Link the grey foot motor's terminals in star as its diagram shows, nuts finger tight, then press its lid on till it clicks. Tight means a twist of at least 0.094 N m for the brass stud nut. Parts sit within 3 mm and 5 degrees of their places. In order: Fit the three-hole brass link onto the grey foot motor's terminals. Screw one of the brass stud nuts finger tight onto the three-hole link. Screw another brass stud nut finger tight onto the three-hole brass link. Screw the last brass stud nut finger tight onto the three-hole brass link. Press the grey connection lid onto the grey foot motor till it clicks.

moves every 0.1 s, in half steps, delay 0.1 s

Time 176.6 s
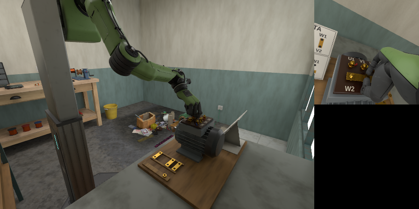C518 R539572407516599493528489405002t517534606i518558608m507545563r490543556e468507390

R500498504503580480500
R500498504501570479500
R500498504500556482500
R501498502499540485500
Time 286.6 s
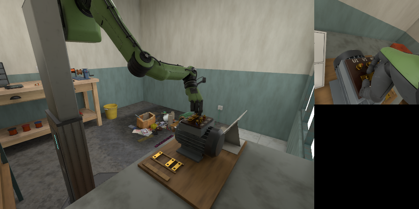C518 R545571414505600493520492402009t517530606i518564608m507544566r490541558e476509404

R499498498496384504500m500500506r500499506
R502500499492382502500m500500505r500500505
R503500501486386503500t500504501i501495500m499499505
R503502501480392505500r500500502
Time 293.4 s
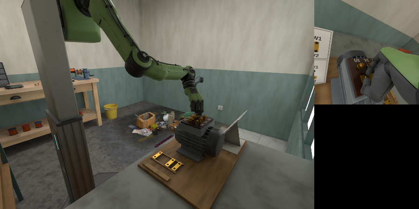C518 R545571414506599492500492400001t517535606i518558609m507545564r490543557e479509409

R501502502496556484500
R501502502495540487500
R501502502497526490500t503514492i503484490m500500499r500500499
R503502501499516494500t501505498i501494497r500500499
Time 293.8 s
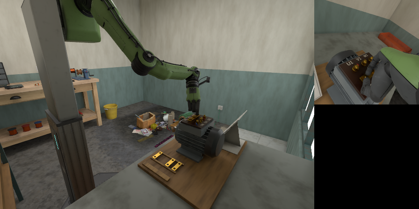C518 R545571414512598487469491405001t517535606i519558609m507545564r490543556e482509415

R502502499499506498500t500499500i500501500m500500501r500500501
R502502499501486506500t500497500i500502500m500500501r500500501
R501502497503462514500t500496501i500504500
R500500496505432518500t500495501i500505500
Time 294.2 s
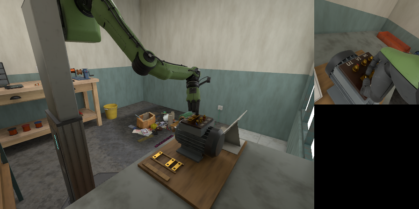C518 R545572414509599489478491403005t517532606i518560609m507545564r490543557e481509413

R500496496503408519500t500498500i499505499m500499504r500498504
R498494496500392513500t500499500m500499507r500499505
R499496498497386508500i499501500m500499507r500499505
R502500499493382504500m499500505r500499505
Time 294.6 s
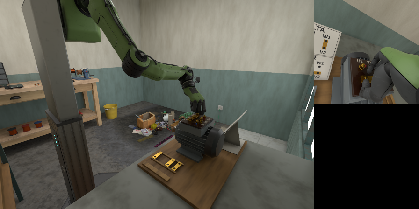C518 R545571414505600493548492413009t517530606i517565608m507543571r490542562e472507395

R502502499489384501500t500504500i500496500m499500504r500498504
R501502502484388504500t501505500i501495500r500499503
R501502502479398506500i501494500
R503502501472416507500t500502500i501495500
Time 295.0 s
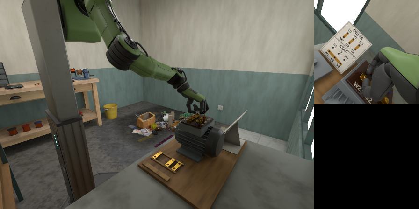C518 R545571413509599487596488474002t518534606i518560608m506543574r490540566e468497378

R503502501470434506500i501494500
R501500502473452505500t500501500i500499499
R499500503478466505500t500499500i500498499
Rt501505496i501492495m500500498r500500499
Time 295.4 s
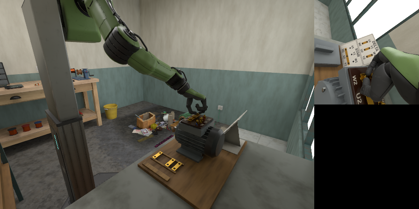C518 R546571413512595473599491514001t518535607i519558608m506543575r490540566e468494375

R500500500500498500500t502512492i503485491m500500497r500500497
R499500498508512498500t502518489i504481487m500500497
R497500499514522497500m500500497r500500497
R497502499522536495500t502519488i504480486m500500497r500500497
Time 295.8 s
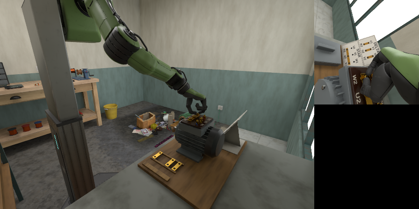C518 R546571413512596474599491511001t518535606i518558608m506543571r490540563e468494375

R497502499529550494500m500500497r500500497
R497502499529566494500m500500497r500500497
R496504502526576494500
R496504502521584496500m500500497r500501497
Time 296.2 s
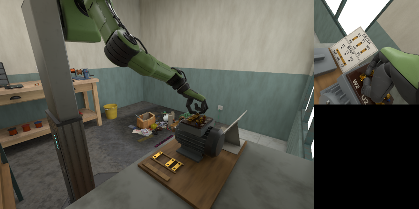C518 R545571413509599490593488465000t516535606i519558608m506543567r490540559e468498379

R496504502514588497500
R497504504511590499500m500500497
R499504503506590499500t504519488m500501498r500501499
R499504503506590499500
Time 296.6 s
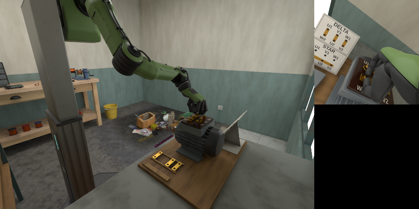C518 R545571414505600494556492417001t516535606i519558608m506544564r490542557e471507393

R500504504503590496500
R500504504501588493500t505519488m500501499r499501499
R500504504499582489500
R499502503497568486500t506519488i503482489
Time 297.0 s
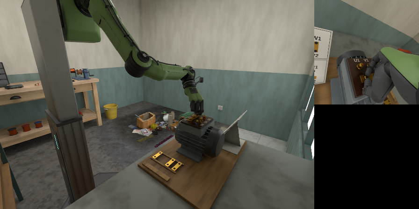C518 R545571414506599492499492400000t513535606i520555607m506545563r489543556e479509409

R501502502497554486500
R503504501496540488500
R503504501497528490500t506515492i502486492
R503502501498516492500t503505498i501495498
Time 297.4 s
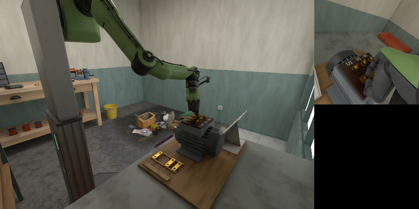C518 R544571414511599487469491405000t512536606i519555607m506545562r489543556e482509415

R504502500500510496500t501499500i500501500
Rt500497500i499503500
Rt501495501i500504500
R503502501500500500500t500495500i499505500
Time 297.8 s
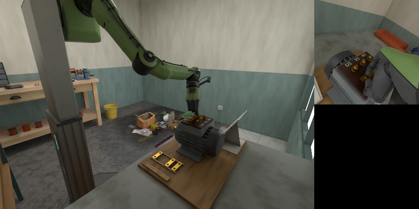C518 R545571414513598486465491407003t512533606i519557607m506545562r489543556e483509416

R500500500t503496500i499508500m500499505r500498504
Rt504498500i498508501m500498507r500499505
R497500499501498502500t504498500i499506501m500498508r501499505
R499498498502482508500i499502501m500500506r501499506
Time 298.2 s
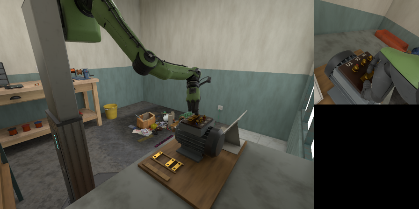C518 R545571414513598486466491406010t516529606i518566607m506543570r490542560e483509416

R498496496503460514500m500501504
R496494493503434519500t501499500r500499504
R494492492501416520500i500499500m500500502
R491492491498410514500m500500501
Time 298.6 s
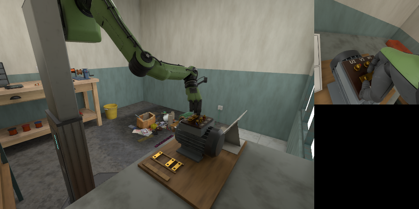C518 R544570413505599491507491401012t517528606i517567608m506544574r490540566e477509406

R490492494496414506500
R492496497496430502500
R496498500498450501500
R500500500500476500500
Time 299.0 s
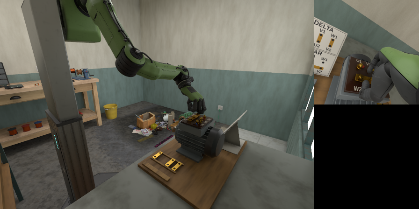C518 R543569412506600492552490415012t517528606i517566608m506543574r490540566e471507393

R501500502500492500500
hold
hold
R500500500500490500500t500501501
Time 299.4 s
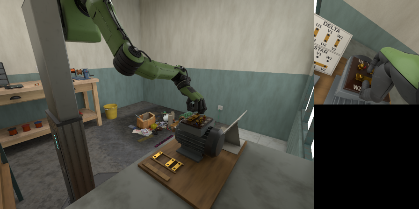C518 R543569413506599492558490419012t517528606i517566608m506543574r490540566e470505390

R503502501500474500500t500503500i500497499r500500499
R508502503498456501500t500502500i500498500r500501500
R511504504496444502500t501503499i501496499m500500499r500500499
R510504506492432502500t500499500i500499500m500500501r500500501
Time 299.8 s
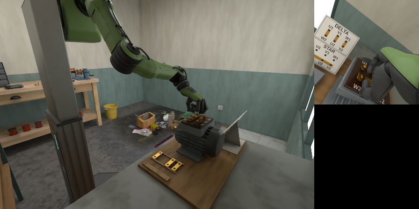C518 R544570413508599492574489434009t517530606i518564608m506543574r490540566e469503386

R507504505488428504500t500499500m500500501
R504504503484430504500i500501500
R503506501480436505500t500503500i500496500
R501506502480450505500t500504500
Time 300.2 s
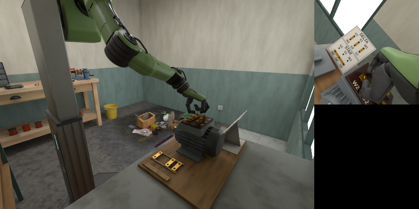C518 R546571413510598486598488484008t517530606i518563608m506543574r490540567e468495376

R501504502484466504500t500504500i500495500
R501502502492482502500t500503500i501495500
R500502500i501495500
Rt500502500i501495500
